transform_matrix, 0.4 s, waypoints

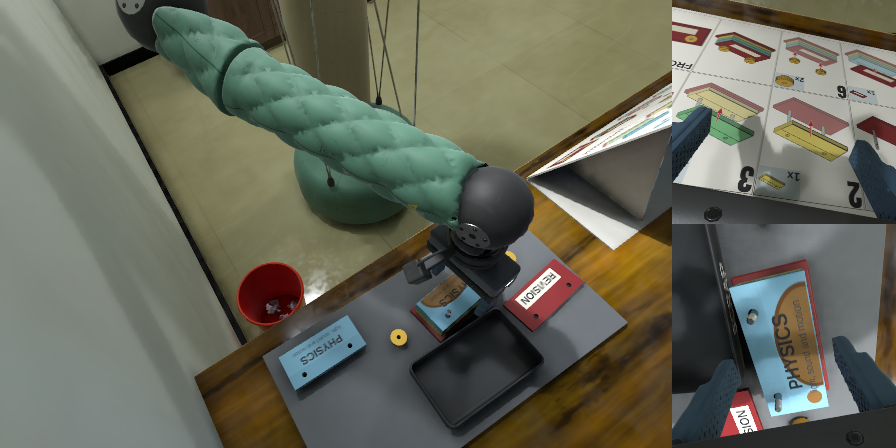R 866 -308 70, 0 0 -100, -99 -14 0, 75. L 806 194 246, 0 0 -100, 0 100 0, 110. Base. Camera 1020 -542 654, -51 20 -84, 50 86 -10
right matrix: 0.140 -0.990 -0.001 0.866 -0.990 -0.140 0.000 -0.308 0.000 0.001 -1.000 0.070; gripper: 0.075
left matrix: -1.000 -0.001 -0.003 0.806 -0.001 1.000 0.002 0.194 0.003 0.002 -1.000 0.246; gripper: 0.110
base: 0.000 0.000 0.000

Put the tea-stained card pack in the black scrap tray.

right matrix: 0.139 -0.990 0.001 0.865 -0.990 -0.139 -0.001 -0.305 0.002 -0.001 -1.000 0.052
left matrix: -1.000 -0.001 -0.003 0.806 -0.001 1.000 0.001 0.194 0.003 0.001 -1.000 0.246
